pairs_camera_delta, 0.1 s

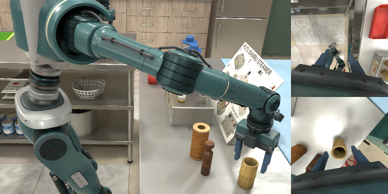R 313 193 907, -3 89 46, 72 33 -60, 73. L -200 -292 1438, -3 88 47, 97 13 -20, 61. Base. Camera 676, 3 -88 -47

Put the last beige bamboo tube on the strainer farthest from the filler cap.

R: position x=-1 y=+19 z=+10 rotation rx=+0.0 ry=+0.0 rz=-0.1 | base forward=+0 left=+0 turn_left=+0.0
